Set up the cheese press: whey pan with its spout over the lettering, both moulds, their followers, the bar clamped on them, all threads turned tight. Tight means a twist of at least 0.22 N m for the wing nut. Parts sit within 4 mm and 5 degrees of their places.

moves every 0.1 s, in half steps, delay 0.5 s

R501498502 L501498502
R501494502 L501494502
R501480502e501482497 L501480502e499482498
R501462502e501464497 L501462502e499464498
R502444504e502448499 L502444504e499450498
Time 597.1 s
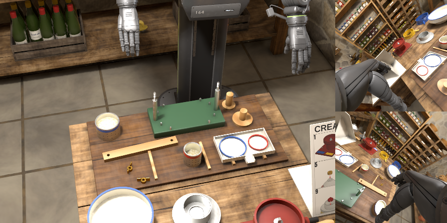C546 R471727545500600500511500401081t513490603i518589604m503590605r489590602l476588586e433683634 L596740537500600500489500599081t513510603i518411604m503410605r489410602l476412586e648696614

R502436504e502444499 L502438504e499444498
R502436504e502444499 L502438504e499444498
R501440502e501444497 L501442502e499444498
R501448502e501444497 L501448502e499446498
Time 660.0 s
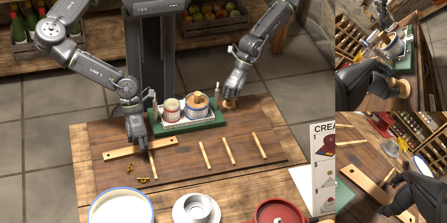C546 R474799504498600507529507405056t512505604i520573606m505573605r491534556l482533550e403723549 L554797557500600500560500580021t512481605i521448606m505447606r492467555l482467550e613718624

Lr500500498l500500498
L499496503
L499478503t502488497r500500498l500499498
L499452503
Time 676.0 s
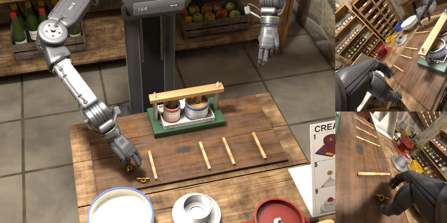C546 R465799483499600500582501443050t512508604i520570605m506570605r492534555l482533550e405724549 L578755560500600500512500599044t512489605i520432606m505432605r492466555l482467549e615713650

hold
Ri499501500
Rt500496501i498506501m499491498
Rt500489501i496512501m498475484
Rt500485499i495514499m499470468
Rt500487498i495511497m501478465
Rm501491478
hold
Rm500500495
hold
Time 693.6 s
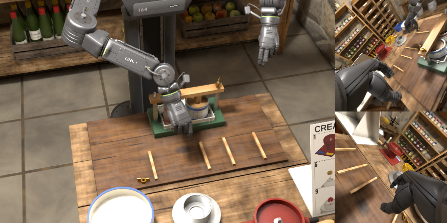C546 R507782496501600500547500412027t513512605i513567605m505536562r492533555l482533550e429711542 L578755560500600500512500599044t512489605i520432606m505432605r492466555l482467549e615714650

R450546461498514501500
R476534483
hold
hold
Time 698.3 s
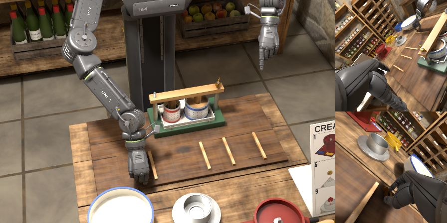C546 R478807472500600500520500402005t513528604i514553605m505538553r492535548l482535543e427728544 L578755560500600500511500599055t513506604i513414605m505463563r492466556l482467550e615713650

R516404625502538499500e481440506 L376506466507464502500t500492499i500507499m500500499r500500499l501499499e437440335
R517402627502538499500e501422504 L404514474505472503500t500499500i500501500m499500500r499500500l501500500e436446371
R518402629504538501500e525394507 L438526484503482501500m499500500r500500501e448456414
R518404631504538501500e548368514 L470524493t500502500m500500501r500500501e468474453
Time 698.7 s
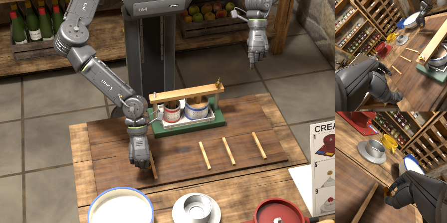C546 R479797480500600501511501401005t513528604i514553605m505538553r491535547l482535543e421720543 L566756556500600504500496600031t513490605i513431605m505463563r492466556l482468550e615708636

R516404631504538501500e565350528 L489516499501496502500
R515414625503538503500e577352539
R513428620503538503500e583364549
R509464594503532503500e579400544 Lm500500499
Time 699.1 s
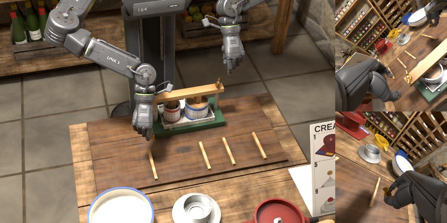C546 R482781500501600501489501401005t513528604i514553605m505538553r491535547l482535543e416709544 L546757550499600508480492598024t513486604i513436605m505463562r492466555l482467550e606697609

R504504558e570442530
R500522527503510501500e548474514
R499520509e527492504 L498498501
Re511498501
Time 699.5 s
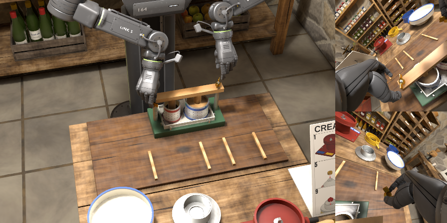C546 R485766521503600502468502405005t513528604i514553605m505538553r491535547l482535543e425686548 L542761549498600509476491597027t513488604i513434605m505463563r492466556l482467550e602694603

R497502503
hold
hold
hold
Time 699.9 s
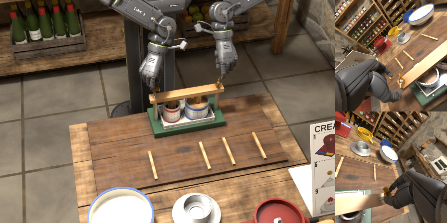C546 R487763533502600502456503410005t513528604i514553605m505538553r491535547l482535543e436673554 L542761549497600509476491597027t513488604i513434605m505463562r492466556l482467550e602694603

hold
L501500502
hold
hold
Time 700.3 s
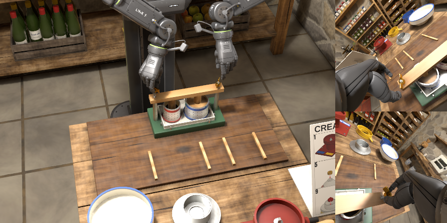C546 R486765533502600503455503411005t513528604i514553605m505538553r491535547l482535543e438673554 L542761549497600509476491597027t513488604i513434605m505463562r492466556l482467550e602694604

hold
hold
R499502503498500501500
R499506503497502503500
R499510503
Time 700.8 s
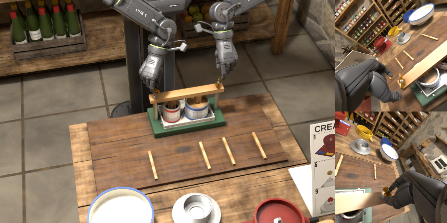C546 R487765533502600503455503411005t513528604i514553605m505538553r491535547l482535543e438673554 L543761549497600509476491597027t513488604i513434605m505463562r492466556l482467550e602694604

R499512503497500503500
R499512503
R499512503
R499510503
R499510503
R499510503
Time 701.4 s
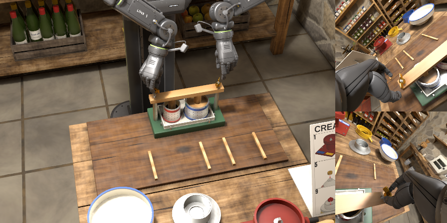C546 R487766533500600502454502411005t513528604i514553605m505538553r491535547l482535543e439673554 L543761549497600509476491597027t513488604i513434605m505463562r492466556l482467550e602694604

R499510503
R499512503
R498512501
hold
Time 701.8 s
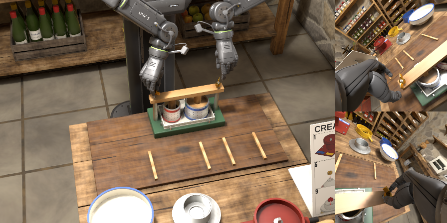C546 R487768533500600501455500411005t513528604i514553605m505538553r491535547l482535543e440674553 L543761549497600509476491597027t513488604i513434605m505463562r492466556l482467550e602694604

R499504503t501510497i501488496r500501500
hold
hold
R498498501
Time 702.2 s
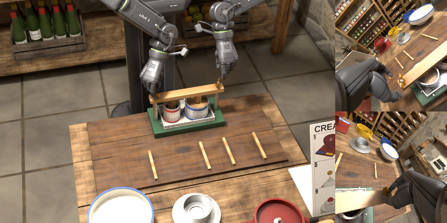C546 R487770533500600501455500411005t513528604i514553605m505538553r491535547l482535543e441676552 L543761549497600509476491597027t513488604i513434605m505463562r492466556l482467550e602694604

hold
hold
R499500503
hold
hold
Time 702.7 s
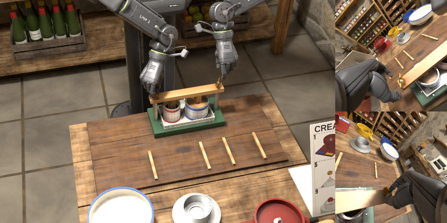C546 R487771533500600501455500411005t513528604i513552605m505538553r491536547l482535543e442676552 L543761549497600509476491597027t513488604i513434605m505463562r492466556l482467550e602694604

R499498503t501507498i501493498 L499506503
Rt500502500i500498500 L499514503
R499494503503500497500t500499500i500501500 L499526503
R498490501509500495500t500498500i500501500 L497532503
R498488501512500492500t500498500i500501500 L496532501499500498500
R497488503512500492500t500497500i500502500 L496526499
R487490511509496495500t500493500i500507500m500500502r500500501l500500501 L487516493
R476494522503492497500t500487500i500511500m500500503r500499504l501498503 L477508488
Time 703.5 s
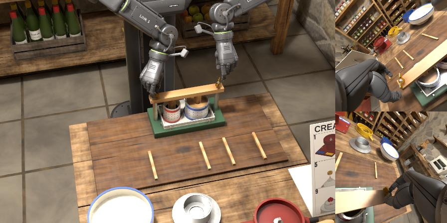C546 R487770533500600501455500411006t513527604i513554605m505538553r491536547l482535543e441676552 L543762549497600508476491597027t513488604i513434605m505463562r492466556l482467550e602695604

R477496545502484499500m500500505r500499503l500499503 L460502498
R486498563500480500500m500500505r500499505l500498504 L450500514e469490462
R510498566500478500500m500500505r500499504l500499503 L455498537e473478473
R533498552500476500500m500499504r500499504 L471498555e484472490
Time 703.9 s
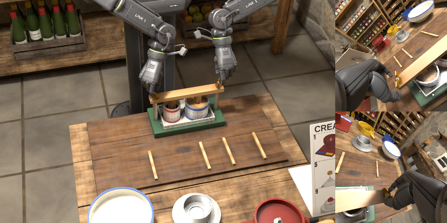C546 R487769534503600507455508411010t513524604i513556606m505538553r491536547l482535543e437676552 L542767549498600508476491597027t513488604i513434605m505463562r492466556l482467550e602698602

R550500524500476500500r500500502l501500501 L500500561e507480517
R555500495500476500500i500496500r500500501l501500501 L528500554i501504500e530494541
R542500466500476500500i501495500 L550500532i500505500e541506556
R519498446500476500500l500500501 L561500506i500506499e540512559
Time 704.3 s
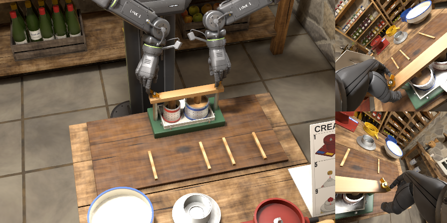C546 R484768541503600508463509407027t512513604i513566606m505537559r491534552l482533547e433674553 L536768549498600508476491597028t513488604i512432605m505463562r492466556l482467550e598698597

R486500444500476500500 L553500475e525506540
R456502453500476500500i501502500e425514494 L535500451i499502500
R435502479499476498500e405520497 L503500442i498499500
R429502508499476498500i500505500e394528498 L474500445i498496501
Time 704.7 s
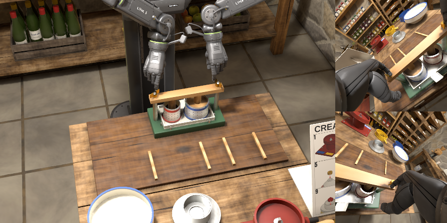C546 R491768544502600508476509403027t513512604i511567605m505536562r492534555l482533549e439674553 L536768557498600508476492597028t513488604i513431606m505463562r492466556l482467550e598694598

R443502539500476500500i499505500e411532499 L451500465i499494501
R466500559500478500500i499504500 L438500490i499493501
R501500563500478500500i499500500 L442498522
R530498554500478500500i499497500 L456498547i501497500
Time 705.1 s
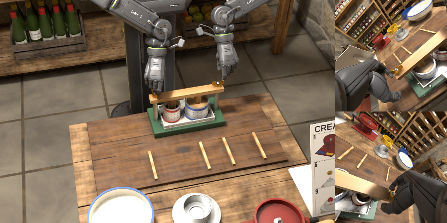C546 R489768536500600509490509401025t513512604i514562605m505536562r492534555l482533550e433675552 L545768554498600508476491597024t513488604i513439605m505463562r492466556l482467550e603695605

R550498526500476500500i499495500 L488500561
R556500497502476499500i500494500 L515500560i502503500
R544500465502476499500i501494500 L541500544i501506500
R520500445500476500500i502497500 L557500522i500508500e542506560
